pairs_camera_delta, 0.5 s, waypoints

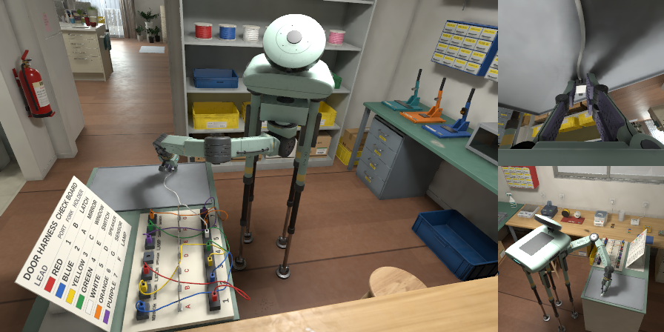R -396 11 1483, -6 46 89, -95 -31 10, 18. Base. Camera 861, 7 -84 -54

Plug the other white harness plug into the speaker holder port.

position x=+53 y=-135 z=-112 rotation rx=-6.7 ry=-7.2 rz=-0.6 grip=-18 | base forward=+0 left=+0 turn_left=+0.0
